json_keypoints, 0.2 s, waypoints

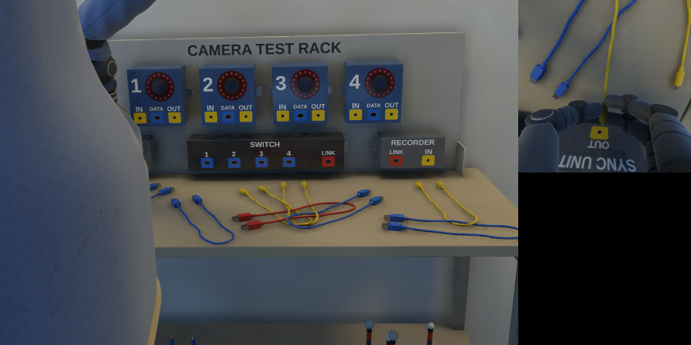R 968 -5 852, 13 -2 -99, 9 100 0, 3, tips 0 -15 160, 15 8 160, -15 12 161. Camera -500 -284 1294, 95 -5 -30, -6 -100 -3
{"arm": {"points": [951.5, -3.3, 970.8, 966.7, -16.5, 851.9, 968.7, 5.9, 851.8], "thumb": [0.0, -14.7, 159.5], "index": [15.2, 8.5, 160.3], "middle": [-15.2, 12.2, 161.2]}}

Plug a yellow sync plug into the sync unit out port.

{"arm": {"points": [956.2, -4.4, 970.3, 971.5, -16.3, 851.5, 973.3, 3.6, 851.4], "thumb": [0.0, 5.0, 146.0], "index": [15.2, -6.0, 151.3], "middle": [-15.2, -5.9, 150.8]}}
